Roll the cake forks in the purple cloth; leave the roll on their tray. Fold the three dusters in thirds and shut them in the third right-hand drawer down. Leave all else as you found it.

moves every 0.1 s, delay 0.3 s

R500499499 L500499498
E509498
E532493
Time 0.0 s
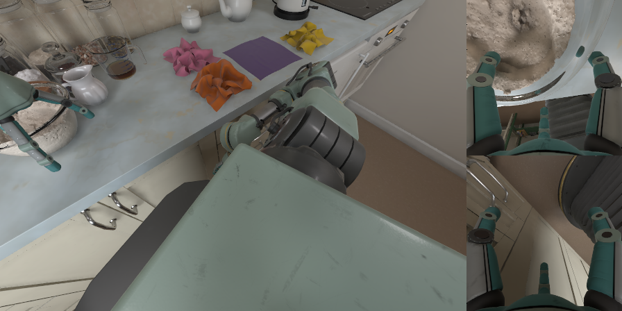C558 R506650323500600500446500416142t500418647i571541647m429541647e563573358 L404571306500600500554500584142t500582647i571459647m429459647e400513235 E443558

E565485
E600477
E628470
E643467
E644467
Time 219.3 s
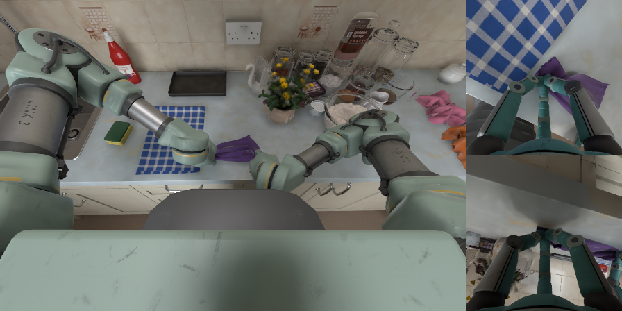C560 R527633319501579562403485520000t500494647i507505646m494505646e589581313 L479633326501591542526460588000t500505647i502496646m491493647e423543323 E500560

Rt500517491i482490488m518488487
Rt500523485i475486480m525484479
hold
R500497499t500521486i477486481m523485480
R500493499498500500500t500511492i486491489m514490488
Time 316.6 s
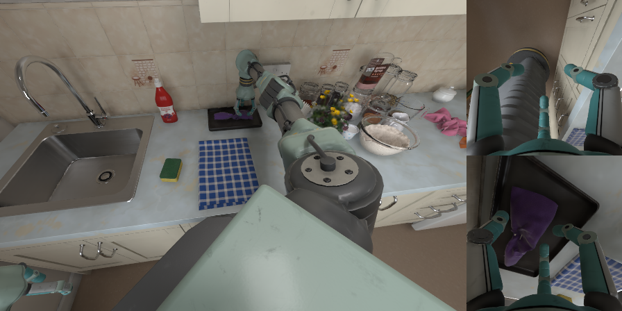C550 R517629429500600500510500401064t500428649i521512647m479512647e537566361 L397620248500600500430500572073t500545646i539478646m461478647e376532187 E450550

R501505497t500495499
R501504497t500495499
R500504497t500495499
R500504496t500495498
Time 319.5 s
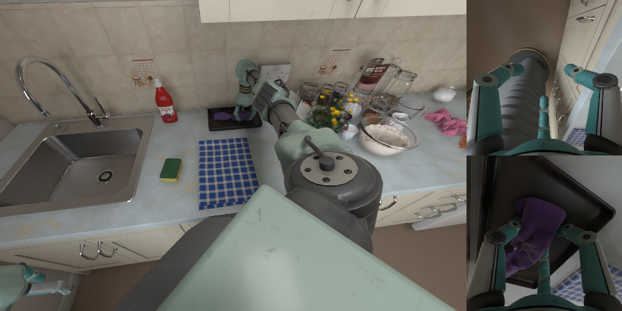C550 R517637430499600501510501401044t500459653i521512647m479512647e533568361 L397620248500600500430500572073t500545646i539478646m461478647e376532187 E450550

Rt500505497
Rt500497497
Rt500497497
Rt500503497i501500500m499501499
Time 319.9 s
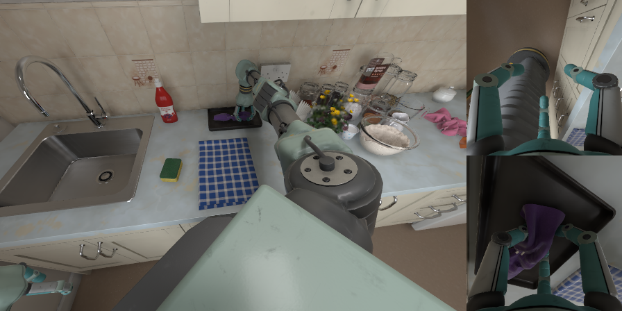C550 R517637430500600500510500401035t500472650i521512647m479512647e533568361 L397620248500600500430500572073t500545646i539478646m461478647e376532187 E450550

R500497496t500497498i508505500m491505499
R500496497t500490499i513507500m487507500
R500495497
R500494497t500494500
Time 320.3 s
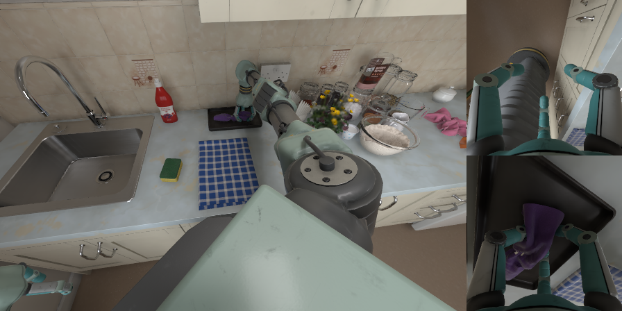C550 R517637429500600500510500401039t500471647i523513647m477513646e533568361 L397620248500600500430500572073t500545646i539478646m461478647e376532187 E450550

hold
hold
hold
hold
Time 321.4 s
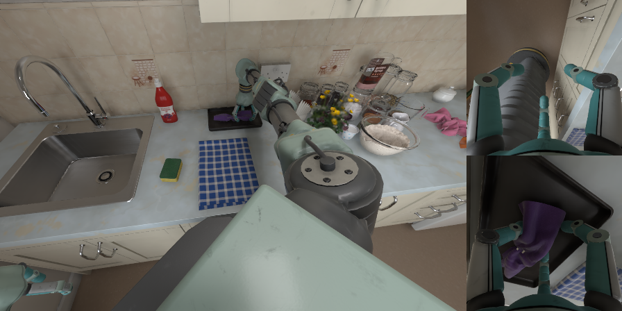C550 R517635430500600500510500401062t500461647i534519647m466519647e533567361 L397620248500600500430500572073t500545646i539478646m461478647e376532187 E450550

R501481500502501500500
R502481501503500500500
R502482501503500500500
R502483501503500500500
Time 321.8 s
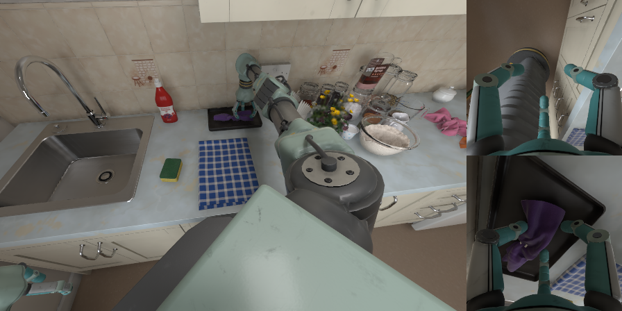C550 R517629431500600501510501401062t500461647i534519647m466519647e535565361 L397620248500600500430500572073t500545646i539478646m461478647e376532187 E450550

R501485501503500500500
R501488501
R500492499502500500500
hold
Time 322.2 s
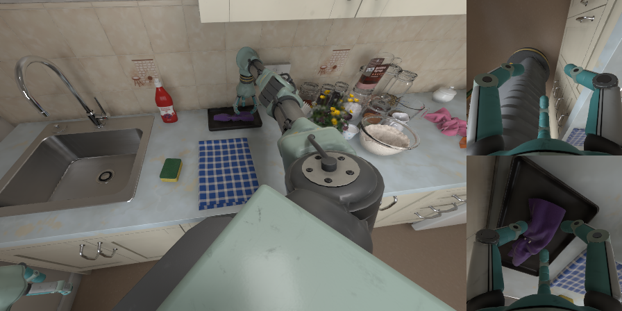C550 R518624432500600504510504401062t500461647i534519647m466519647e538564362 L397620248500600500430500572073t500545646i539478646m461478647e376532187 E450550

hold
R501498497
hold
hold
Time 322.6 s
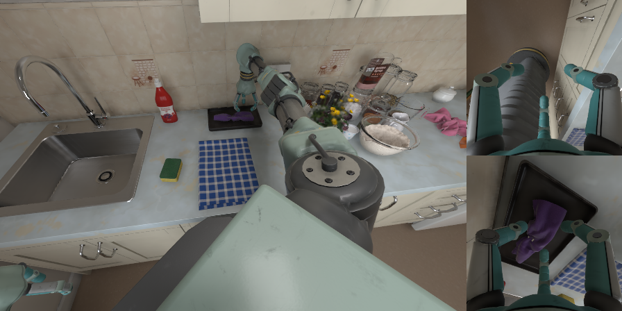C550 R517622433500600506510506401062t500461647i534519647m466519647e539564362 L397620248500600500430500572073t500545646i539478646m461478647e376532187 E450550

hold
R499498497t500492500i507504500m493504500
R497499497t500490500i509505500m491505500
R495500497
R494501496
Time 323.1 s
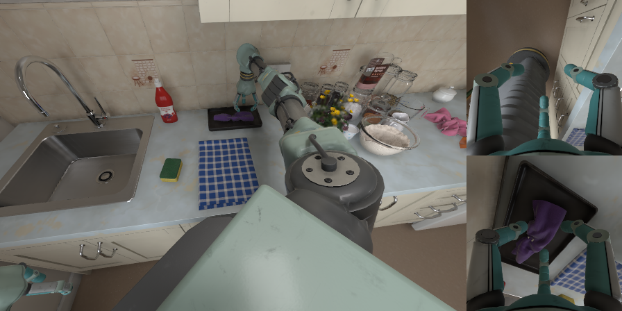C550 R518622433500600506510506401065t500459647i535520647m465520647e539564362 L397620248500600500430500572073t500545646i539478646m461478647e376532187 E450550

R493501496
R493501496499500500500m499501500
R493501496
R494500496
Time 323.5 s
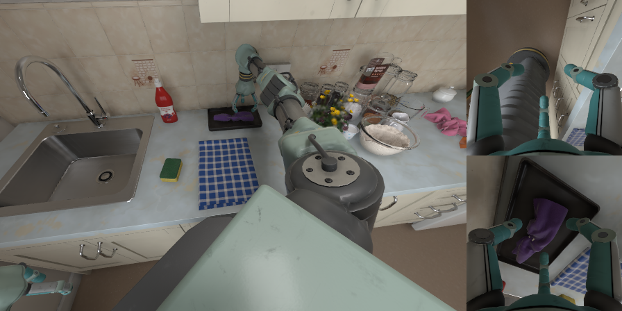C550 R516623433500600506510506401082t500451647i542524647m458524647e538564362 L397620248500600500430500572073t500545646i539478646m461478647e376532187 E450550

R494501496500499500500
R494501496
R494501496
R494500496
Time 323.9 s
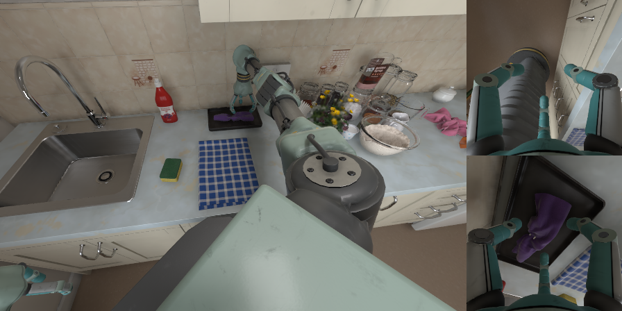C550 R513624433500600505510505401082t500451647i543524647m457525647e534564362 L397620248500600500430500572073t500545646i539478646m461478647e376532187 E450550

R494500496
R494500496
R494501496
R494501496
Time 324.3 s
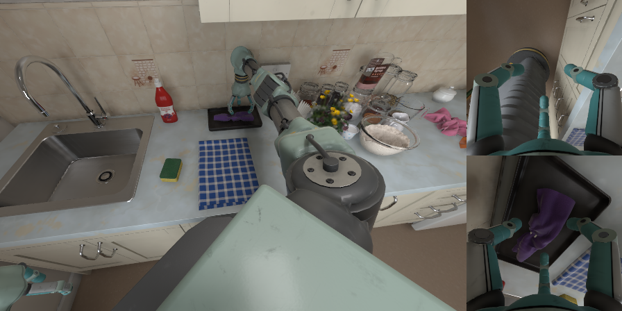C550 R511625432500600505511505401082t500451647i543524647m457525647e532564362 L397620248500600500430500572073t500545646i539478646m461478647e376532187 E450550

R494501496
R494500496
R494500496499500500500
R494500495
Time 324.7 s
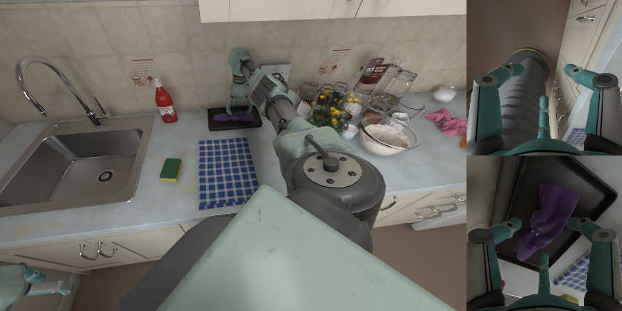C550 R509626432500600505511505401082t500451647i543524647m457525647e530564362 L397620248500600500430500572073t500545646i539478646m461478647e376532187 E450550

R493501495
R494501495
R494501495500499500500
R496500496
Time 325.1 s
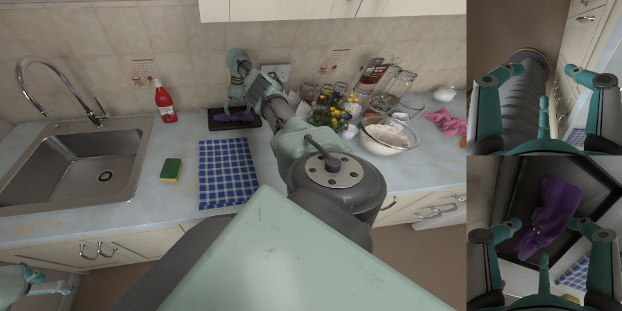C550 R507627432500600503511503401082t500451647i543524647m457525647e525562361 L397620248500600500430500572073t500545646i539478646m461478647e376532187 E450550

R496501496
R496502495
R497502494
R498501494e491499499
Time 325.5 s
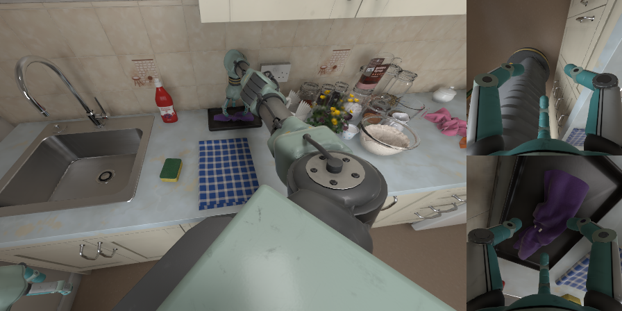C550 R505628432500600503511503401082t500451647i543524647m457525647e521561361 L398620248500600500430500572073t500545646i539478646m461478647e376532187 E450550

Re493499499
hold
hold
hold
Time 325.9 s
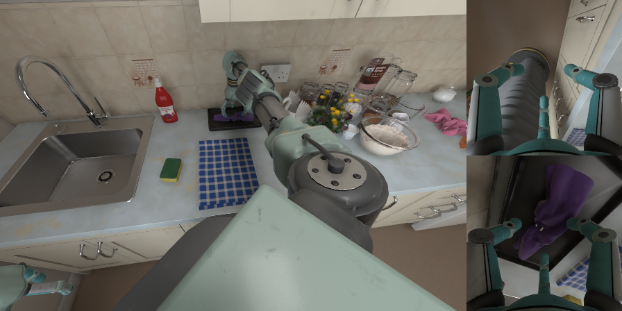C550 R503630431500600503512503401082t500451647i543524647m457525647e518560361 L398620248500600500430500572073t500545646i539478646m461478647e376532187 E450550

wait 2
R501499495t500507500i494497500m506497500e504506500
R502500495t500512500i490494500m510494500e509510500
Rt500512500i490494500m510494500e509509500
Rt500512500i489494500m511494500
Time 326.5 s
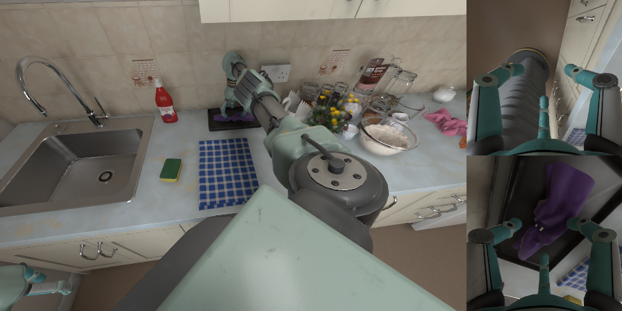C550 R503630431500600503512503401080t500452647i542524647m458524647e519561361 L398620248500600500430500572073t500545646i539478646m461478647e376532187 E450550

Rt500512500i489494500m511494500
Rt500512500i489494500m511494500
Rt500512500i489494500m511493500
Rt500512500i489494500m511493500
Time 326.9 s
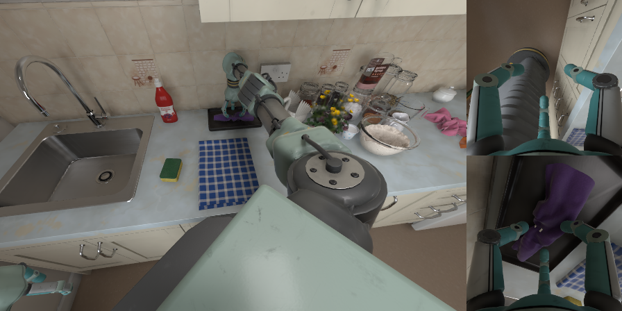C550 R504630431500600503512503401053t500466647i531517647m470518647e522563361 L398620248500600500430500572073t500545646i539478646m461478647e376531187 E450550

Rt500503499i497498499m503498499
Rt500505498i493496497m507496497
Rt500504500i497498500m504498500
Rt500503501
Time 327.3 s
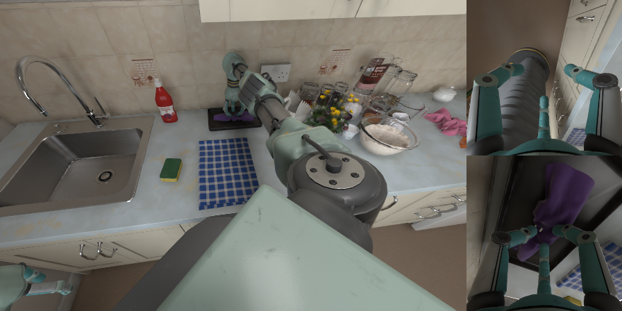C550 R504630431500600503512503401023t500482647i517510647m483510647e522563361 L398620248500600500430500572073t500545646i539478646m461478647e376531187 E450550

R500499496t500502501i498499501m502499501e487493499
Rt500502499i496498498m504498498e480489498
R500498496t500501500i498499500m501499500
hold
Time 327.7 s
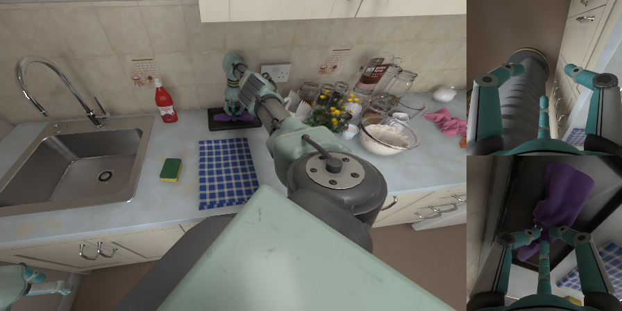C550 R504630431500600503512503401016t500485647i514508647m486508647e521562361 L398620248500600500430500572073t500545646i539478646m461478647e376531187 E450550

hold
hold
hold
hold
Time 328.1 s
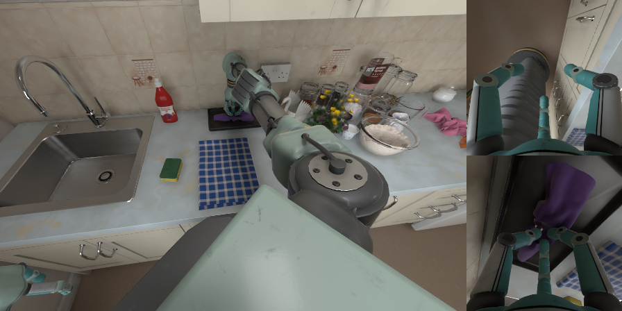C550 R504630431500600503512503401013t500486647i513507647m487507647e517560361 L398620248500600500430500572073t500545646i539478646m461478647e376532187 E450550

R500498496501500499500t500496500i503502500m497502500e509509500
R501498495t500487500i511506500m489506500e520516500
Rt500480500i518510500m483510500e523519500
R503498495501500500500t500475500i522513500m478513500
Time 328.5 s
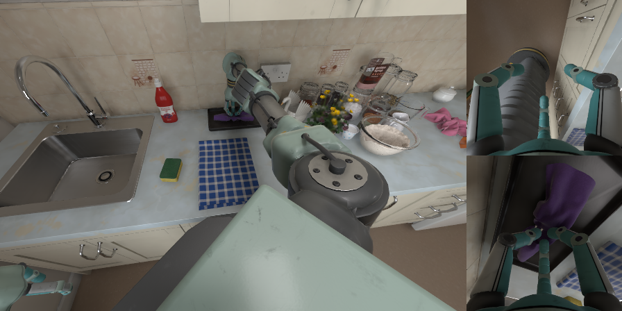C550 R503630431500600503511503401014t500485647i513508647m487507647e517560361 L398620248500600500430500572073t500545646i539478646m461478647e376531187 E450550

R501498495t500478500i520512500m480512500
R500498495502500501500
hold
hold
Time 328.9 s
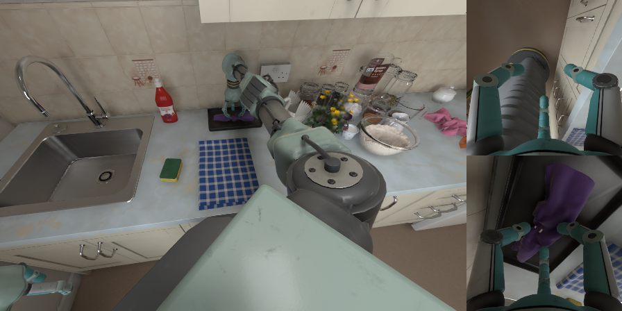C550 R504631431501600505512504401070t500456647i537521647m463521647e524565361 L397620248500600500430500572073t500545646i539478646m461478647e376532187 E450550

R500498496501499500500
hold
R500498496501500500500
R501498496501500500500
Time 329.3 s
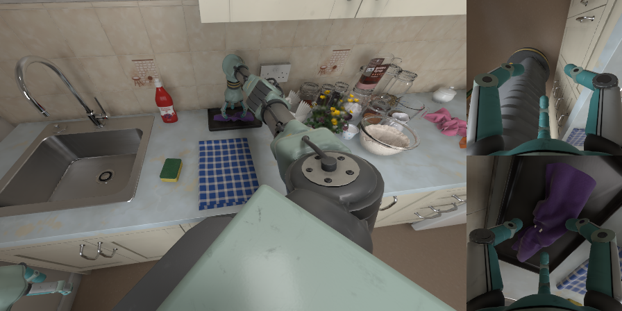C550 R504631431500600506512506401079t500452647i541524647m459524647e528567361 L397620248500600500430500572073t500545646i539478646m461478647e376532187 E450550

hold
R501497496502500500500
R500497496
hold
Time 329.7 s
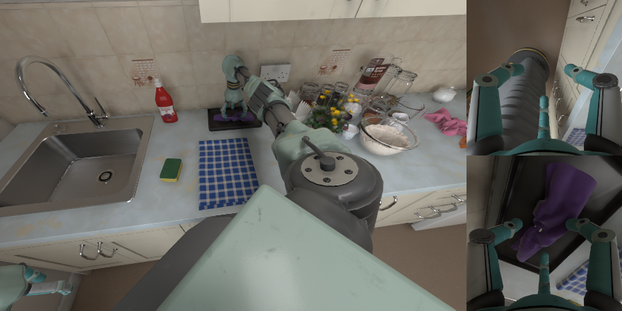C550 R504631431500600507512507401079t500452647i541524647m459524647e530569361 L397620248500600500430500572073t500545646i539478646m461478647e376532187 E450550

R500498496501500500500
hold
R500498497501500500500
R500498497501500500500
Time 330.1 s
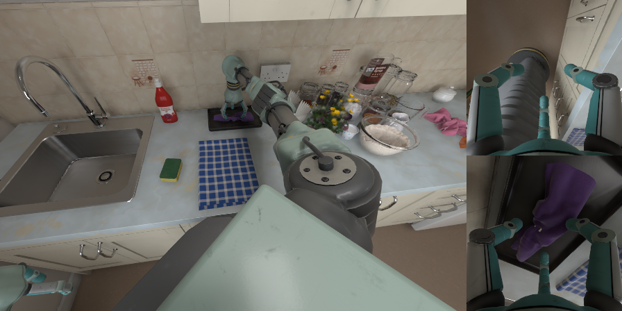C550 R503631430500600509512508401079t500452647i541524647m459524647e532570360 L397620248500600500430500572073t500545646i539478646m461478647e376532187 E450550

R501498497502500500500
hold
R501498497
R500498497
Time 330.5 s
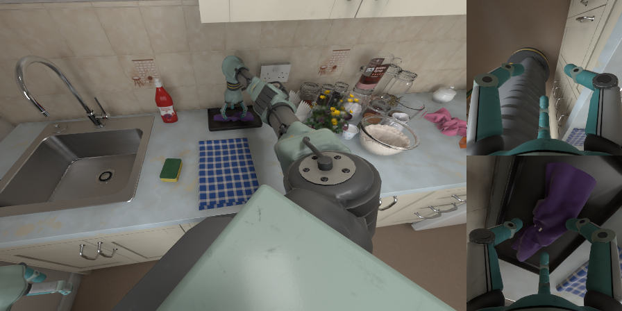C550 R504631430500599510512510401079t500452647i541524647m459524647e534570360 L397620248500600500430500572073t500545646i539478646m461478647e376532187 E450550

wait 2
R500499498
R500501498
R500503498
R500504498
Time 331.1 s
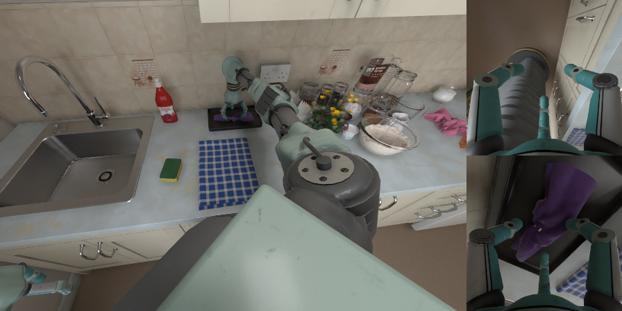C550 R504631430500599511512511401079t500452647i541524647m459524647e535571360 L397620248500600500430500572073t500545646i539478646m461478647e376532187 E450550

R500505498
R500505498
R500505498
R500505498
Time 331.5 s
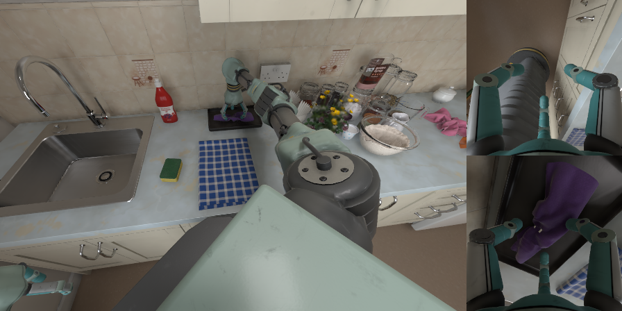C550 R503633431500599511512511401079t500452647i541524647m459524647e534571360 L397620248500600500430500572073t500545646i539478646m461478647e376532187 E450550

R500505498
R500505498
R500505498
hold
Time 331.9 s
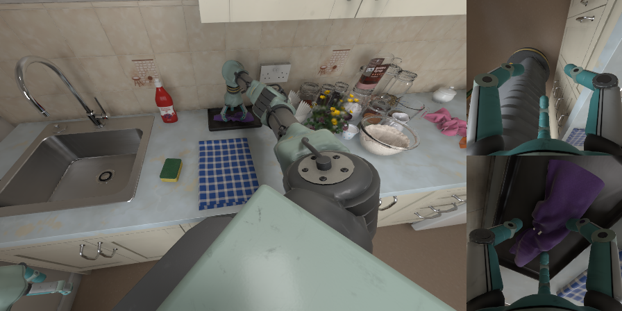C550 R503635431500599511512510401079t500452647i541524647m459524647e532572360 L397620248500600500430500572073t500545646i539478646m461478647e376532187 E450550

R500501498
R500498497m499500500
Ri501500500
hold
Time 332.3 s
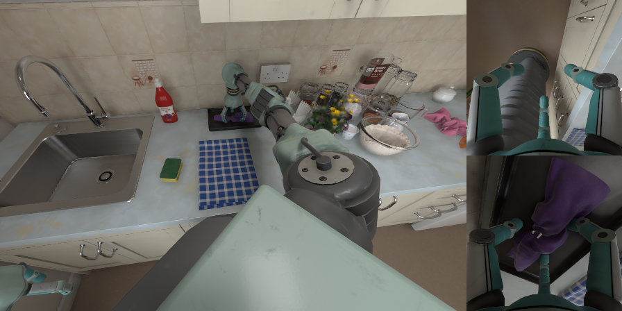C550 R503637431500599511512510401079t500452647i541524647m459524647e531572360 L397620248500600500430500572073t500545646i539478646m461478647e376532187 E450550

hold
Rm499500500
hold
Rt500505500i496497500m504497500
